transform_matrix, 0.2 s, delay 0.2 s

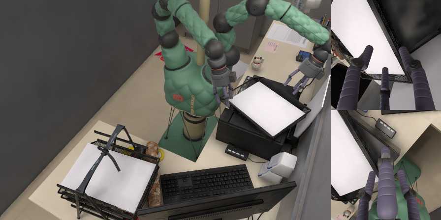R 366 290 1040, 11 35 -93, 92 -40 -4, 53. L 123 530 1013, 32 -33 -89, -81 39 -44, 54. Camera 1233 501 1948, -57 -35 -75, -48 87 -4
right matrix: 0.384 0.917 0.110 0.366 0.846 -0.398 0.354 0.290 0.369 -0.043 -0.929 1.040; gripper: 0.053
left matrix: -0.493 -0.809 0.322 0.123 -0.859 0.394 -0.325 0.530 0.136 -0.437 -0.889 1.013; gripper: 0.054

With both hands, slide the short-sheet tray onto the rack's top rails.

right matrix: 0.445 0.895 0.029 0.328 0.828 -0.424 0.366 0.345 0.340 -0.139 -0.930 1.017
left matrix: -0.493 -0.808 0.322 0.123 -0.859 0.394 -0.326 0.530 0.137 -0.437 -0.889 1.013
